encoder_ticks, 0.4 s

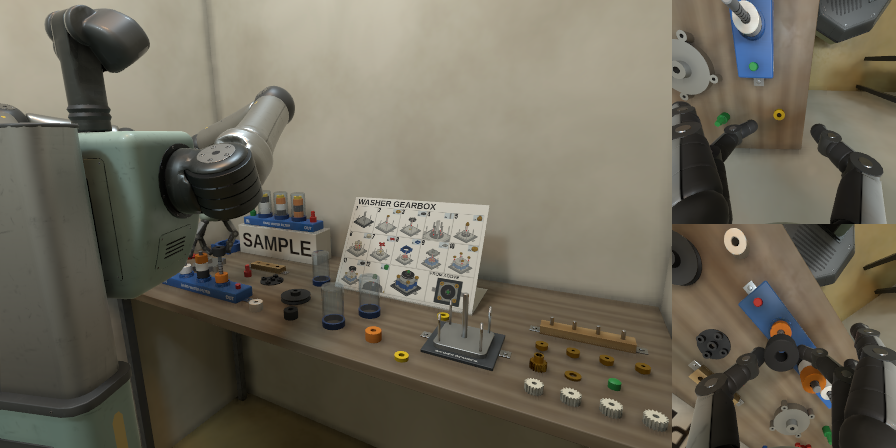R joints 116 1 -114 91 -68 33 51, 477 28 966, -12 -4 -99, -60 80 4, 32, tips 0 -29 145, 23 80 144, 0 21 146, -23 80 144. L joints 125 49 -126 104 -77 20 118, 522 323 987, 0 0 -100, -92 38 0, 62, tips 0 41 145, 23 -99 132, 0 -39 146, -23 -102 129. Torso joints 702. Base. Camera -549 -564 1291, 95 21 -22, 21 -98 -3
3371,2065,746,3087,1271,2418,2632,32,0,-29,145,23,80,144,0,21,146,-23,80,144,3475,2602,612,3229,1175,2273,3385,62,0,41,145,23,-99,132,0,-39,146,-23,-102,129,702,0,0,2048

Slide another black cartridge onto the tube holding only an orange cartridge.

3362,2063,742,3086,1275,2410,2633,17,0,-22,143,23,79,144,0,12,144,-23,80,144,3475,2602,612,3229,1175,2273,3386,62,0,41,145,23,-103,128,0,-39,146,-23,-102,129,702,0,0,2048
